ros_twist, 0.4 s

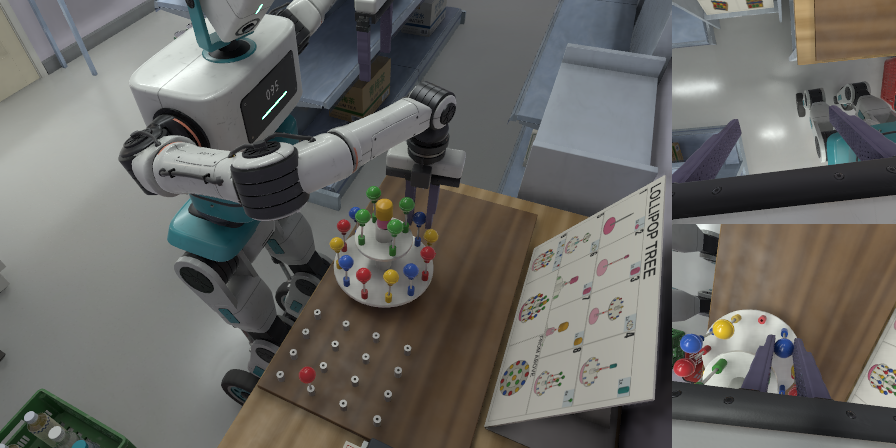R 468 -46 138, 0 1 -100, 100 8 0, 26. L 250 299 259, 0 0 -100, 0 -100 0, 128. Base. Camera 612 -690 823, -31 61 -73, 92 40 -6

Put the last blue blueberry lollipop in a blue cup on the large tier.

right_twist: {linear: {x: 0.001, y: 0.001, z: -0.010}, angular: {x: 0.00, y: -0.01, z: 0.00}}
right_gripper: {position: 0.020}
left_twist: {linear: {x: 0.000, y: 0.000, z: 0.000}, angular: {x: 0.00, y: 0.00, z: 0.00}}
left_gripper: {position: 0.128}
cmd_vel: {linear: {x: 0.000, y: 0.000}, angular: {z: 0.000}}
